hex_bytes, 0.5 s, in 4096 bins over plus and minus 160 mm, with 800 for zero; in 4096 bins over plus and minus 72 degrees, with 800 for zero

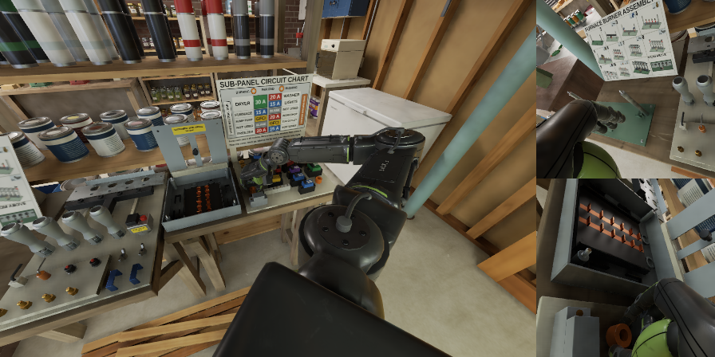R -61 485 514, 3 99 15, -97 0 22, 11, tips 15 29 124, 16 64 125, 6 45 63, -10 42 57, -22 41 52. L -551 210 60, 0 100 0, 88 0 -48, 96, tips 15 12 123, 21 -106 124, 4 -106 125, -13 -107 122, -28 -104 102. Base. Head -61 40. Camera 1356, 0 64 77, 100 0 0

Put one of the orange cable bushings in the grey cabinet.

80A81253C7EE800791FFF8008008008008008008008008008008008007F88167EE800800800800800800000800800800800800800800800800800800800800800800800800800800800
